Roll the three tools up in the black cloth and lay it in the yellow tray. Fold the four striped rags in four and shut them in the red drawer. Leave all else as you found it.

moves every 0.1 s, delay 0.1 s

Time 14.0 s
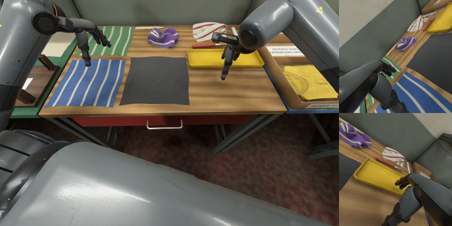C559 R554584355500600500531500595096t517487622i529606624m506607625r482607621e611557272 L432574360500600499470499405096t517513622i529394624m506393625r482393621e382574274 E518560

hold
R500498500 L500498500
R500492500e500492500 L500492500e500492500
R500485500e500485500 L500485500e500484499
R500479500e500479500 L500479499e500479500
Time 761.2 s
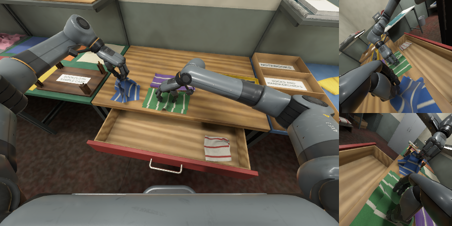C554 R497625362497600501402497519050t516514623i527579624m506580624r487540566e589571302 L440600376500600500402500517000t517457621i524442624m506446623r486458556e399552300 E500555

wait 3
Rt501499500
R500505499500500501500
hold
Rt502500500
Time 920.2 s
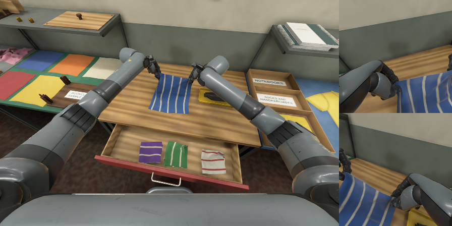C554 R531624399460591507517500599000t515540624i524553626m506551625r486543556e589588291 L482624409544589492489497401000t516458623i524445624m506448624r486458556e426583304 E500555

hold
R500500498 L500500497501500500500
R499500495501500499500 L499500494502500500500
R499501492503500499500 L497501491504501499500
R498502489504500499500 L496502488505502499500e483509487
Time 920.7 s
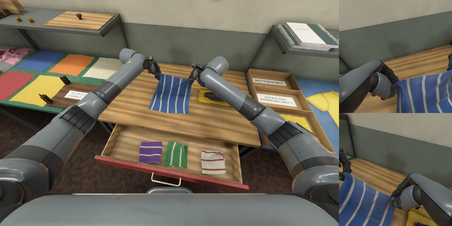C554 R531624398460591508517499599000t515540624i524553626m506551625r486543556e590588290 L482624407544589494489498401000t516458623i524445624m506448624r486458556e425584302 E500555

R497502488505500499500 L496502485506502499500
R496503487505500500500 L497503485506502499500
R497504487505500500500e507507487 L497504485506501499500
R497504487506500499500 L497505485507501499500
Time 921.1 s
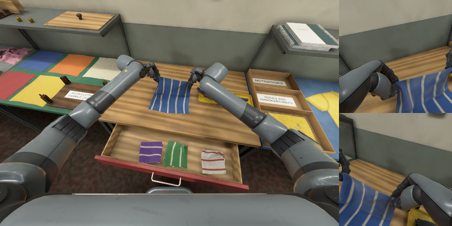C554 R530625393461591514517492598000t515540624i524553626m506551625r486543556e592592285 L481625402545589500487507401000t516458623i524445624m506448624r486458556e418589296 E500555

R497505486506500499500 L497506485507502499500
R497507486506500499500 L497507486507502499500
R498508486507500499500 L497507487507502499500
R498508486507500499500 L497508487506501499500
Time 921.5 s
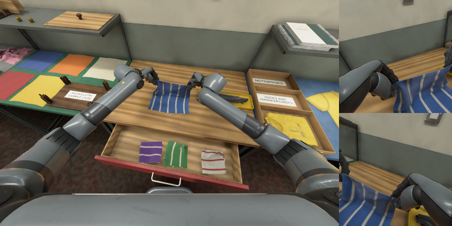C554 R528627388463590522517483597000t515540624i524553626m506551625r486543556e594596278 L480627396546588509485518403000t516458623i524445624m506448624r486458556e413595288 E500555

R498508487507500499500 L498509487506501500500
R497509487507500499500 L498509488507501500500
R497510487506500499500 L498509488507500499500
R498509488506500499500 L498509487506500499500
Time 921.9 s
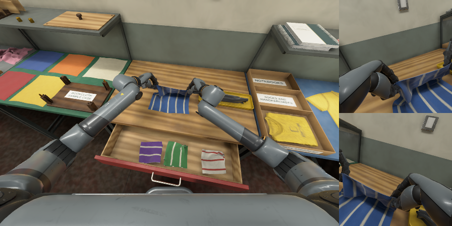C554 R527631382464588532516472595000t515540624i524553626m506551625r486543556e594602270 L478631390547587517483528405000t516458623i524445624m506448624r486458556e410600280 E500555

R498509488507500500500 L498509487507500499500
R498510488507500500500e495511480 L498510488507500499500
R498511488507500500500 L498510487507500499500
R499510489507500500500 L498510488507500499500
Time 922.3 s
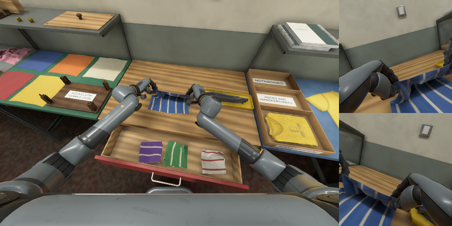C554 R526635377465585541516463591000t515540624i524553626m506551625r486543556e592607262 L478635385548584526484537409000t516458623i524445624m506448624r486458556e410605271 E500555

R499510489507500499500 L498511488507500499500
R498510489507500499500 L498510488507500500500
R499511489507500500500m500490495 L498510488507499499500
R499511489507500499500 L498510488506499499500
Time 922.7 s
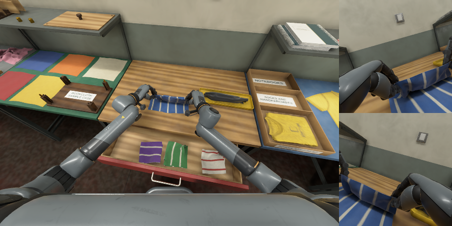C554 R526639372466580549515453587000t515540624i524553626m506551625r486543556e587612252 L477639380549580535484547413000t516458623i524445624m506448624r486458556e411610262 E500555

R498510489507500499500 L498511488506500499500
R498509489507500499500e474511475 L498510489507500499500
R498508490507500499500e468510474 L498510490506500499500
R499509491506500499500e463509475 L498510490505500499500
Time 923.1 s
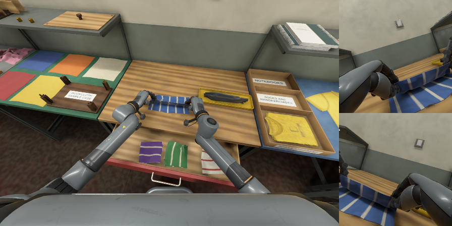C554 R525644367467574558514443581000t515540624i524553626m506551625r486543556e573619238 L476644375550575544486557419000t516458623i524445624m506449624r486458556e415614252 E500555

R500508492504500500500e466506480 L498508492504500499500
R500506494503500500500e473503486 L499505494503500499500
R500504497501500499500e485502493
Re495501498
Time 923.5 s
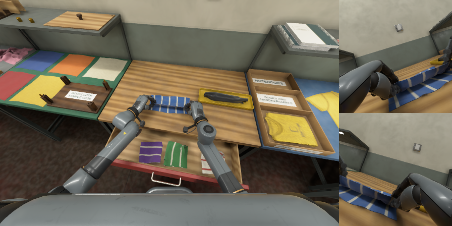C554 R524646364468571562514438577000t515540624i524553626m506551625r486543556e563620232 L475647372551572547486561422000t516458623i524445624m506449624r486458556e416615249 E500555

hold
L500500500
hold
hold
R499499499499500501500 L500501498499500500500
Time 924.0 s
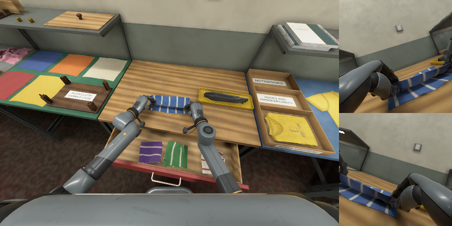C554 R524647364468572562513439578000t515540624i524553626m506551625r486543556e562620232 L475647372551572548486561422000t516458623i524445624m506449624r486458556e416615249 E500555

R499501496498500501500 L499503496497500501500
R500503495497500500500 L499503495497500501500
R499503495497500500500 L499503495497500500500
R499502497498500500500
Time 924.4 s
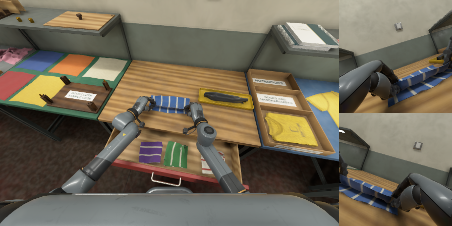C554 R524648362467573560514441580000t515540624i524553626m506551625r486543556e567620233 L475648370550574545486558420000t516458623i524445624m506449624r486458556e415615248 E500555

hold
hold
hold
hold
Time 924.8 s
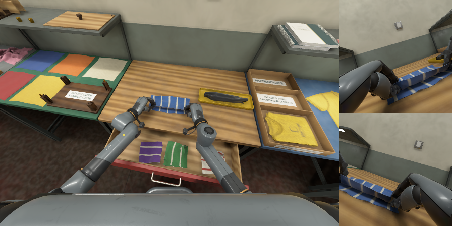C554 R524648362467574559514442581000t515540624i524553626m506551625r486543556e570619233 L475648370551574544486557419000t516458623i524445624m506449624r486458556e415615248 E500555

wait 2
Rt504523491 Lt503484493
Rt503517493i499491496m500494496r500499502 Lt502489496i499506498m500504498r500500502
R500499500499500500500t502508497i500496498m500498498r500499505 Lt501498499i500501499m500499499r500502506
Rt502496499i501507500m500507500r500498509 L500499500499500501500t501507501i500496501m500493501r500501507
Rt501500499i500501499m500503500r500499508 Lt500506501i500498500m500495501r500501506
Rt501494500i501506499m500508500r500499505 Lt500509501i500495500m500492501r500501505
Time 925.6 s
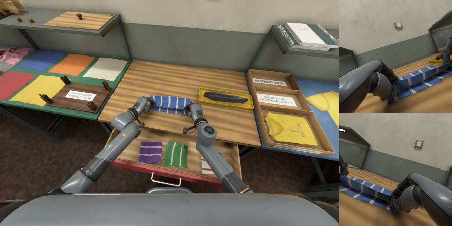C554 R524648362467575558514443581000t516539624i524554625m506553624r487541562e572619234 L475648370550575544486557419000t517460623i524444624m506446624r487459562e414615248 E500555

R500499499499500501500t500497500i500502499m500503500 L500500499t500504500i500498500m500497500
Rt500494500i501506500m500506500 L500499499499500500500t500504500i500495500m500496500
R500499499499500500500t500497500i500503500m500502500 L500499498i500497500
R500499496t500496500i500504500m500504500 L499499496499500500500t500503500i500497500m500497500
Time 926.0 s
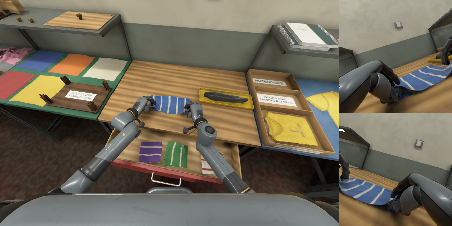C554 R524648362467575557514444582008t517535623i525559624m506559624r487540566e573619234 L475648369550575543486556419011t517467624i525440625m506439625r487460566e414615248 E500555

R499499493499500500500t500497500i500503500 L498500494i500498500
R499499491499500500500t500497500m500503500 L497499492499500500500t500502500i500498500m500498500
R500499491499500500500t500498500i500502500 L497498491498500500500t500502500i500498500
R500498491498501500500 L497498490497500501500m500499500
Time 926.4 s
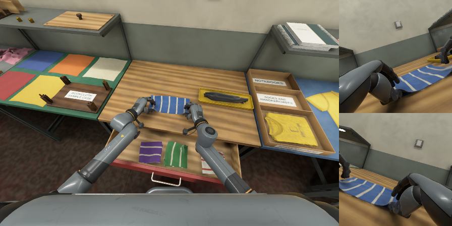C554 R524647359467576556514445582017t517530623i525563624m506563624r487540566e575618233 L474648367550576542486555418017t517470624i525436624m506436625r487460567e413614246 E500555

R500496490497501499500t500498500i500502500m500502500 L497497490497500502500t500502500i500499500m500498500
R500495490495501499500 L496496491497499503500i500499500
R501494490494502498500t500497500i500502500m500502500 L496494491495498504500t500502500i500498500m500498500
R503492492493502497500 L496492493494499505500
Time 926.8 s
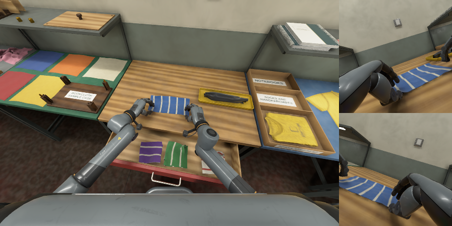C554 R524646355468579553515449585021t517528623i525565624m506566624r487540566e580616232 L472647363547579539485551415021t517472624i525435624m506434625r487460567e411614243 E500555

R504491493493502497500t500497500i500503500m500503500 L495491496494499505500t500503500i500497500m500498500
R506490494493501498500 L495490499495501505500m500498500
R508489495493501498500t500497500i500503500m500503500 L496488500495503505500t500502500i500498500m500498500
R509488497493501497500 L497489500495504506500t500502500i500498500m500497500
